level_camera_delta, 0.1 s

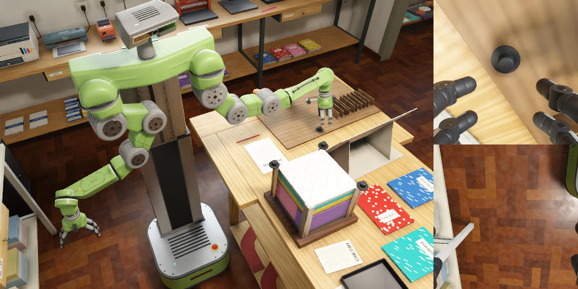R -666 1263 738, -11 99 -8, 91 14 40, 126, tips 18 -74 147, 18 74 147, -18 74 147, -18 -74 147. L 491 1119 1291, 16 99 -2, 9 1 100, 55, tips 18 36 146, 18 -36 146, -18 -36 146, -18 36 147. Base. Camera 2070, -4 70 71, 100 6 0

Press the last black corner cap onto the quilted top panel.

R500500500t500500500i500500500m500500500r500500500 L500506500501500499501t500501501i500500500m500500500r500499500 B500500500
